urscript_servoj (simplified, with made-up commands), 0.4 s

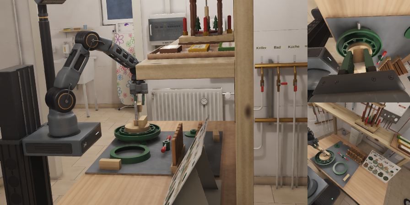R joints -50 27 100 -13 63 -43, 367 307 177, 4 -26 -97, 99 17 0, 27. Torso joints 585. Base. Camera 874 -1728 657, -20 95 -22, 98 19 -6
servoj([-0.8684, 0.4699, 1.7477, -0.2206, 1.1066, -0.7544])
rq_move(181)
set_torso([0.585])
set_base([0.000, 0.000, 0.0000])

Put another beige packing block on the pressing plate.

servoj([-0.8805, 0.3639, 1.9853, -0.2031, 0.9952, -0.6231])
rq_move(208)
set_base([0.000, 0.000, 0.0003])
